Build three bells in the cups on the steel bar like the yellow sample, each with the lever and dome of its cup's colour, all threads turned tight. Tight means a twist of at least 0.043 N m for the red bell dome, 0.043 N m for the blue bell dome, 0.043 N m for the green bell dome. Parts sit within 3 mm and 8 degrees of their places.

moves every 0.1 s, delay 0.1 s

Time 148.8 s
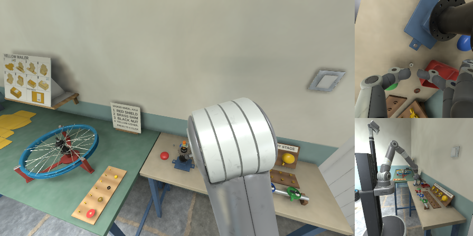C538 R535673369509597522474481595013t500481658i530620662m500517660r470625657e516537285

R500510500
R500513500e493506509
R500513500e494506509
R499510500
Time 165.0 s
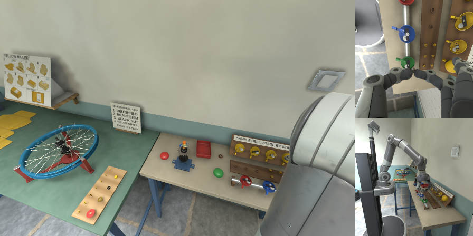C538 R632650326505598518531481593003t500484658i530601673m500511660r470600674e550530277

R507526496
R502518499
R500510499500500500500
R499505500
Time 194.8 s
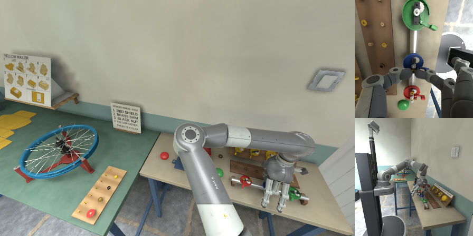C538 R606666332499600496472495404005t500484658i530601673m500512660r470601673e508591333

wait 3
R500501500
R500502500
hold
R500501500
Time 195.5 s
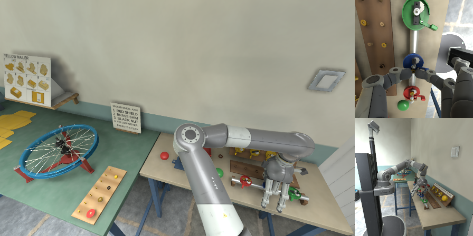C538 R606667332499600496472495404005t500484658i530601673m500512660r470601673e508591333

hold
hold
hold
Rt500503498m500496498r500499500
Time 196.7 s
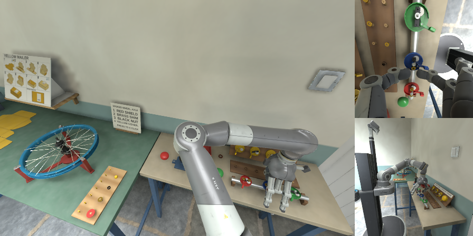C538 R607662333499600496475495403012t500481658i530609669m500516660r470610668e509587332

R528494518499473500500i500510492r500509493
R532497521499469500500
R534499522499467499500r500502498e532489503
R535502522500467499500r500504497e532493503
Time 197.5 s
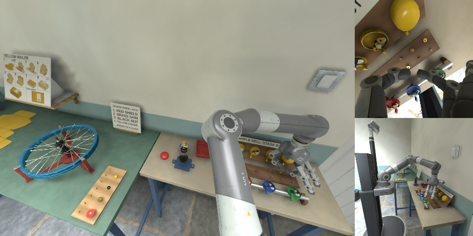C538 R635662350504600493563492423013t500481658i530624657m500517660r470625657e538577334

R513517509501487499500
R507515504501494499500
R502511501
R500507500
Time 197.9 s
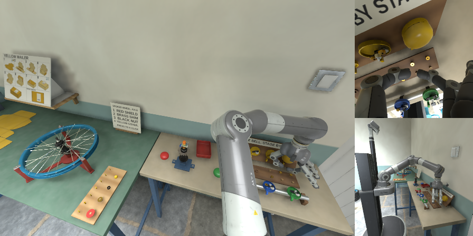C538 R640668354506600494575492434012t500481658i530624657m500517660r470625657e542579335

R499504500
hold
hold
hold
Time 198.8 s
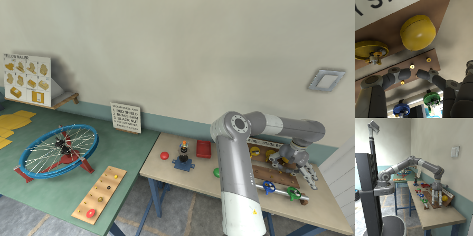C538 R640672354506600494575492434012t500481658i530624657m500517660r470625657e542580336

R499513500
R500510500e498508504
R500506500
R500503500
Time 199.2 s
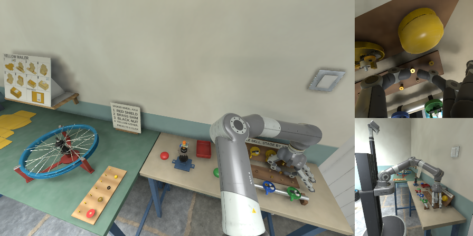C538 R640676354506600494575491435012t500481658i530624657m500517660r470625657e542583337

hold
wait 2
Rt500505500m500495500
hold
Rm500495500
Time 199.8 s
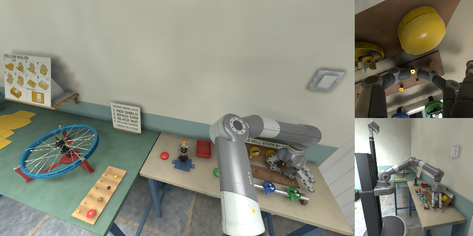C538 R640677354506600494575491435011t500482658i530624657m500516660r470625657e542584337

Rt500499500m500495500
Rm500495500
Rt500501499m500499499
Rt500504498i500496504m500497497r500496504
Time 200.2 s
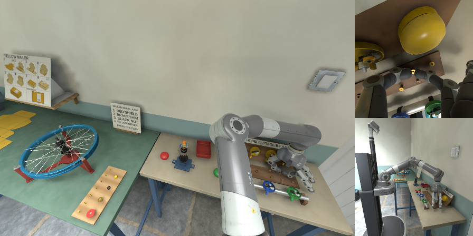C538 R640677354506600494575491435004t500483658i530624657m500511661r470625657e542583337

Ri500493506r500493506
R500496500t500505498i500493506m500496498r500493506
R500488500t500504498i500492506r500492506
R496478497500504500500i500492506r500492506
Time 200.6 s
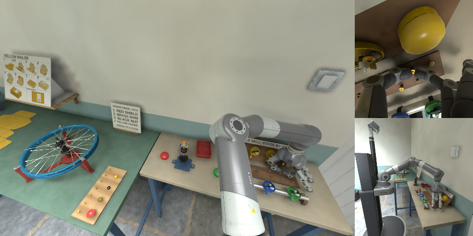C538 R640676354506600494575492435004t500484658i530619662m500511660r470619662e542583337

R491469492500511500500i500492506r500492506
R484466486500520500500i500492505m500495497r500492505
R476470479501529501500
R470477474501535501500i500495503r500496502e471499496
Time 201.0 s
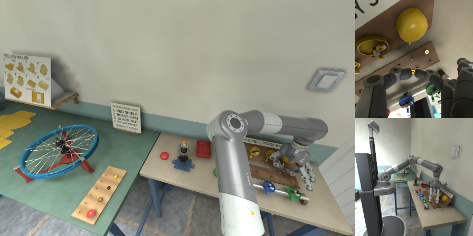C538 R636664350506600494563492423004t500484658i530609669m500511660r470609669e537578334

R468485472501539501500i500495503r500495503e469507499
R468492472500539501500e471511500
R469498473500537501500e474515501
R473503476501532501500
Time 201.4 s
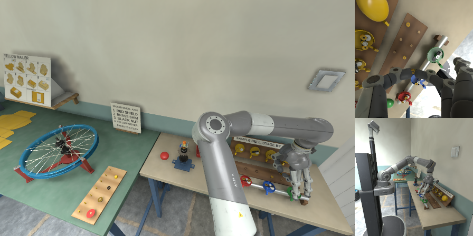C538 R622657339502600494513494401004t500484658i530603672m500511660r470603672e523579333

R479508481500525501500i500498501r500499500
R487511487500517501500
R494512494500508501500r500498500
R498510498
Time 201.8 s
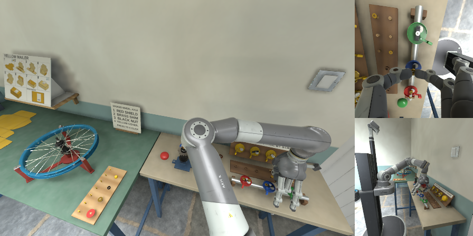C538 R613660330499600496473496404004t500484658i530601673m500511660r470601673e514587334

R500506500499500501500
hold
hold
hold
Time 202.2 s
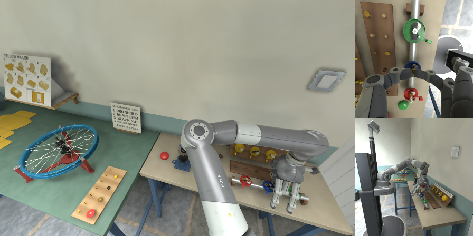C538 R613662330498600495472495404004t500484658i530601674m500511660r470600673e515587334

R500500500
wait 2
R499503500
R499506501500501499500
R499507501
R499507500500500500500
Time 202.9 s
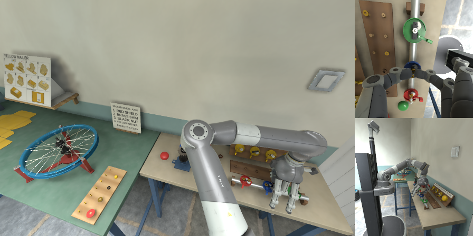C538 R612664330499600495472495404004t500484658i530601674m500511660r470600673e514589335

R500505500
R500503500
hold
hold
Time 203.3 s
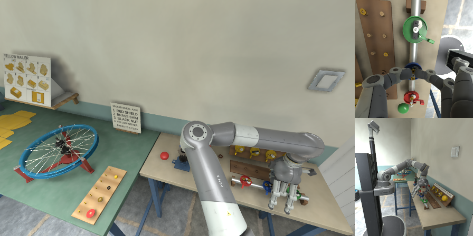C538 R612666330499600495472495404004t500484658i530601674m500511660r470600673e514590335

hold
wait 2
R501501500
R501502500
R500502499
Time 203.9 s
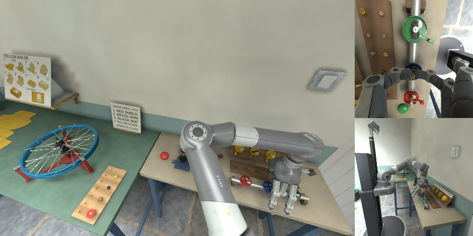C538 R612666330499600495472495404004t500484658i530601674m500511660r470600673e515590335

R500502499
hold
hold
hold
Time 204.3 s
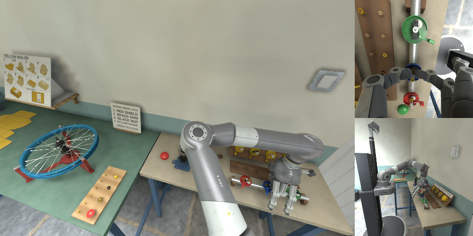C538 R612667330499600495472495404004t500484658i530601674m500511660r470600673e514591335

hold
hold
hold
hold
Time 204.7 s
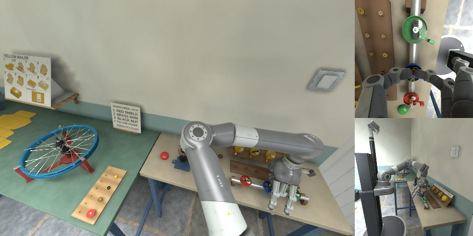C538 R612667330499600495472495404004t500484658i530601674m500511660r470600673e515591335

hold
R500499500t500503499i500499500m500496498
R500498500t500501499m500499499
R500497500t500499500i500501500m500501500
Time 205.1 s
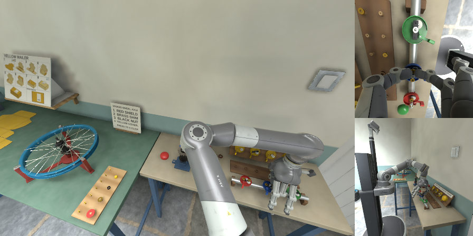C538 R612666330499600495472495404004t500484658i530600674m500511660r470600673e514590335

R500496500t500498500i500501500m500502500
R500492500t500496500m500504500
R501488501500499500500i500510494m500505500r500511494
R507487504500494500500t500498500i500515490r500518489
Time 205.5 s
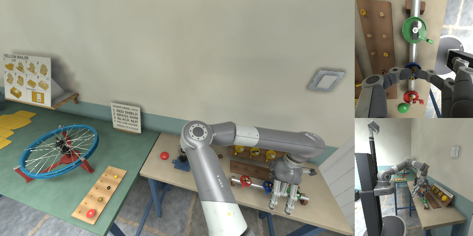C538 R612664330499600495472495404007t500482658i530601674m500513660r470600673e514589335

R516488508500488500500i500515490r500518489
R526491513499481500500i500513490r500513490
R533493516499475500500i500509492r500508494
R537497519499472500500i500506495r500505496
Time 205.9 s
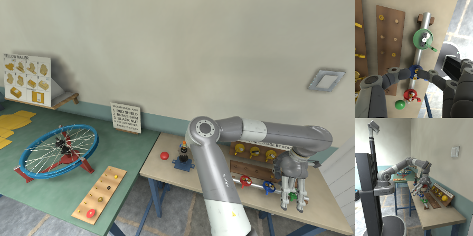C538 R621659335500600494494494400013t500480658i530619661m500517660r470620661e524581334

R540500520499470500500i500504497e537492502
R540503521500469499500
R539506521500470499500
R536509518500473499500
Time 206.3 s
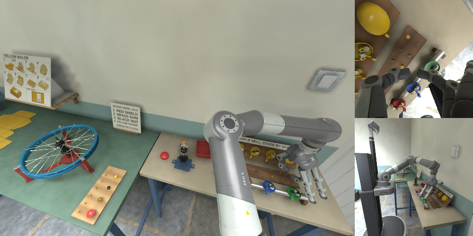C538 R638659343502600493539493408013t500480658i530625657m500517660r470624657e541578334

R532513516500476499500
R524516512500482499500
R515517508501488499500
R507516504501494498500
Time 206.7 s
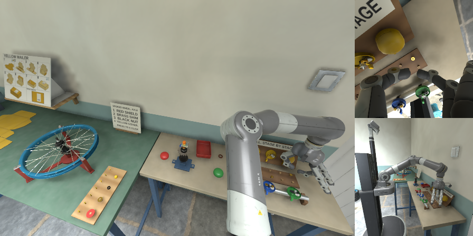C538 R650664349504600493565492424013t500480658i530625657m500517660r470624657e551579335

R502512500
R500507500
R500503500500500500500
hold
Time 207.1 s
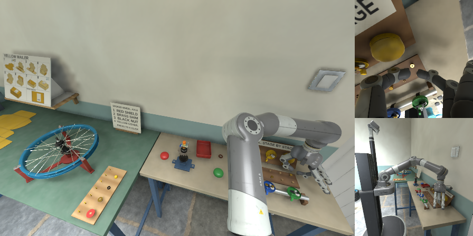C538 R652669350506600494569491428013t500480658i530625657m500517660r470624657e552581336

hold
hold
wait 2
R500505500
R500510500e500508504
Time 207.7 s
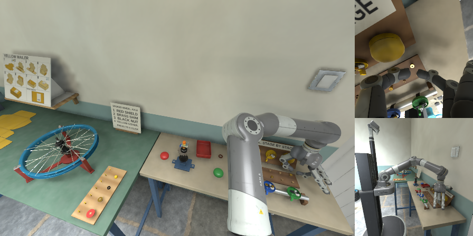C538 R652670350506600494569491428013t500480658i530625657m500517660r470624657e552582336

R500514500
R500514500
R500510499
R500506500
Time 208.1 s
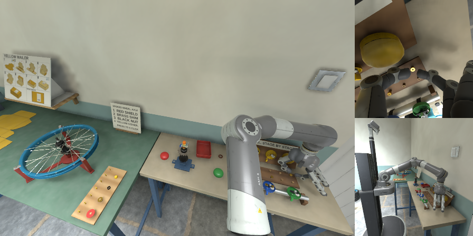C538 R652675350506600493569491428013t500480658i530625657m500517660r470624657e553585337

R500503500
hold
hold
Rt500505500m500496500
Rm500495500
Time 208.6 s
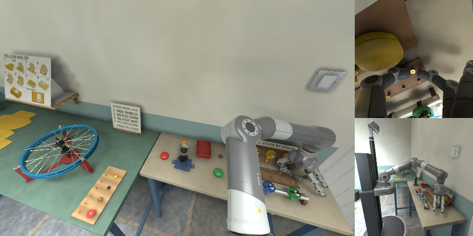C538 R652677350506600494569491428013t500480658i530625657m500517660r470624657e553586338

Rt500505500m500495500
Rt500504500m500495500
Rt500499499m500495500
Rt500500499m500498499
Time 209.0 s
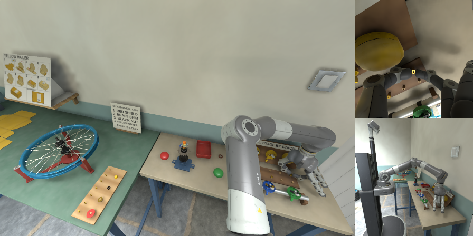C538 R652677350506600494569491428004t500484659i530625657m500512661r470624657e553586338

Rt500503498i500497502m500496497r500498502
Rt500504498i500493506r500493506
R500499500t500505498i500493506m500495497r500491507
R500493500t500504498i500492506r500491507
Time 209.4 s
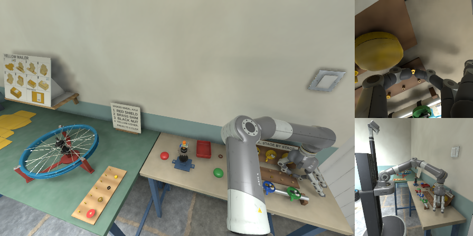C538 R652677350506600494569491428004t500484658i530620661m500511660r470620661e553586338

R499484499500501500500i500492506r500492506
R496473495501506500500i500492505r500492505
R492467490501512500500i500492505r500493504
R485467481500522501500i500493504r500495503e485489496
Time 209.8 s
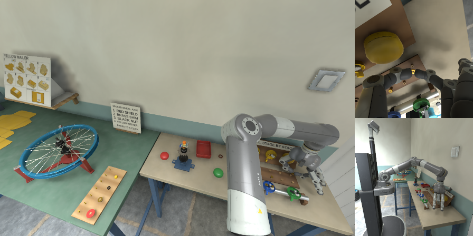C538 R651670349506600494566491425004t500484659i530612667m500511660r470611668e551582336

R479472475501530501500i500493504r500494503e481494498
R477481470501535501500i500494503r500494503e479498499
R475488468501537501500e480503501
R476495470501536501500e481508503
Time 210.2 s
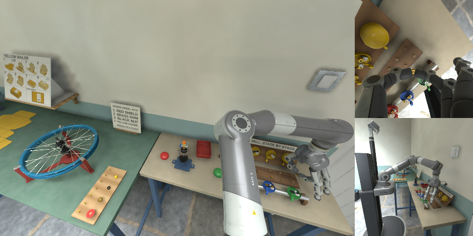C538 R642657337503600494523494403004t500484659i530602673m500511660r470602673e540579335

R478501473500533501500e484511505
R483506477500527501500e489512505
R487510483500520501500e492513505
R493511491500511501500
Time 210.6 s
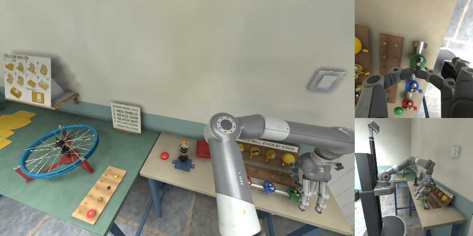C538 R634658327500600496482496402004t500484659i530601673m500511660r470601673e535582336

R497511496
R500508499
R500504500
hold
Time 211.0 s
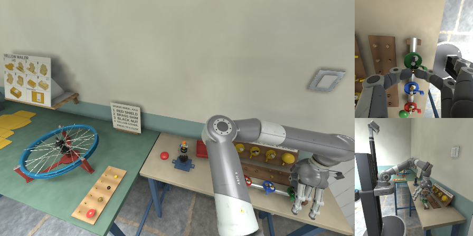C538 R632662325499600496472496404004t500484659i530601673m500511660r470601673e534586338

hold
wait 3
R499503500
R498507500
R499509500
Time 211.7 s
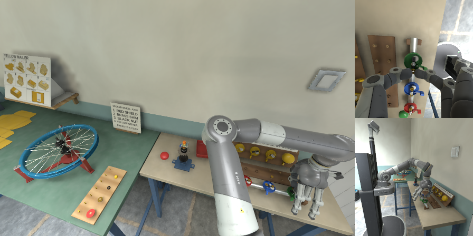C538 R631662325499600496472496404004t500484659i530601673m500511660r470601673e534586338

R500508500
R500505500
R500502500
R500501500
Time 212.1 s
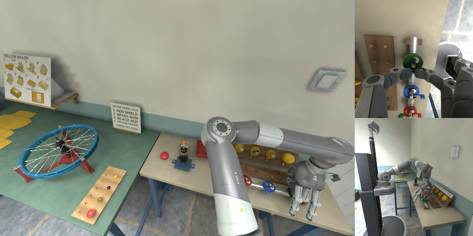C538 R631666325499600496472496404004t500484659i530601673m500511660r470601673e534588339

R500501500
hold
hold
hold
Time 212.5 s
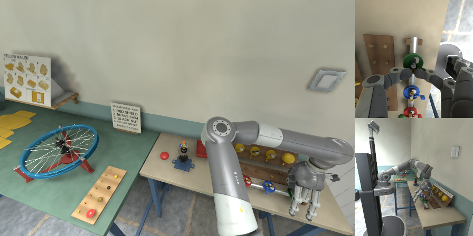C538 R631666325499600496472496404004t500484659i530601673m500511660r470601673e534588339

R500501500
hold
R500501499
R500501499
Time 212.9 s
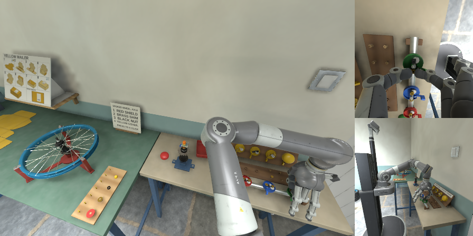C538 R631666325499600496472495404004t500484659i530601673m500511660r470601673e534588339

R500501500
hold
hold
hold
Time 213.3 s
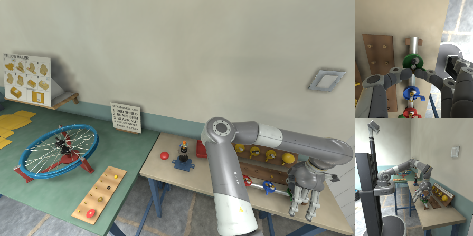C538 R631667325499600496472495404004t500484659i530601673m500511660r470601673e534589339

R500499500t500502499m500497498
R500498500t500499500m500499500
R500497500t500498500m500502500
R500497500t500497500m500503500
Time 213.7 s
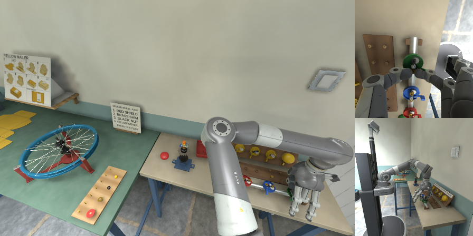C538 R631666325499600496472496404004t500484659i530601673m500511660r470601673e534588339

R500492500t500496500i500507496m500506500r500507496
R500488501500499500500t500498500i500514492r500514492
R499488504499493500500i500515490r500515490
R497490509499484500500i500514490r500514490
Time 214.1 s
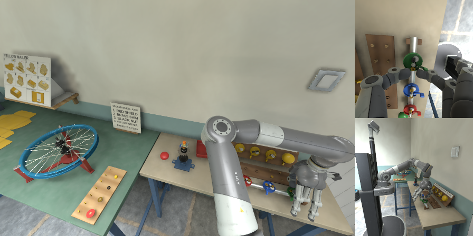C538 R631663325499600495474495404012t500481659i530611668m500517660r470611668e533585337

R496493515498473501500i500510492r500510492
R495495519498465500500i500507494r500507494e492484491
R494498522498460499500t500500499i500504497
R493500523497458499500r500502498
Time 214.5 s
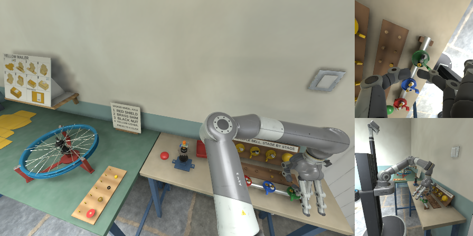C538 R629660332502600493518493402013t500480658i530623658m500517661r470623658e529578333

R493502523497457499500i500501499
R494505523498458498500
R494507522499461498500e491488491
R495510518499466498500i500504497
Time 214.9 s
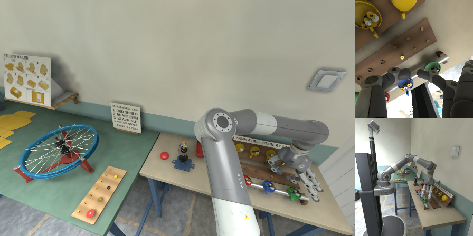C538 R627661341508599492569489428013t500481658i530622659m500517661r470624657e526572329

R496513513499474499500
R497515509500483499500i500503497
R498513505501492499500
R499510501
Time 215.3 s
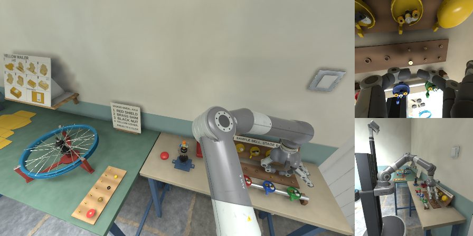C538 R625667347512599494591486462013t500481658i530625657m500517661r470624657e525569328

R500506500500500500500
R501503500
hold
hold
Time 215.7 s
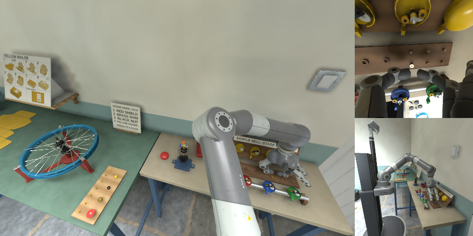C538 R625670348513599495592486464013t500481658i530625656m500517661r470624657e525570328

hold
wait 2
R500505500
R500511499
R500514499
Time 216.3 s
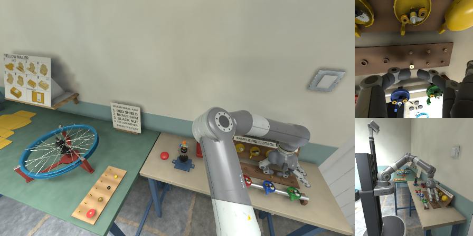C538 R625672348513599495592486464013t500481658i530625656m500517661r470624657e525571329

R500514500
R500510500
R500506500
hold
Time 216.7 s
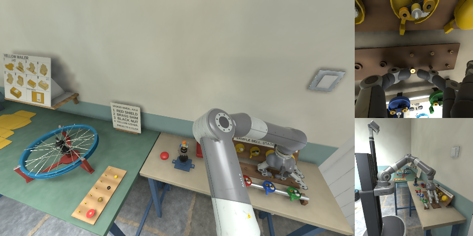C538 R625676348513599495592486464013t500481658i530625656m500517661r470624657e526573330

hold
R500500500
hold
Rt500504500m500495499
Rt500505500
Rm500495500
Rt500504500m500495500
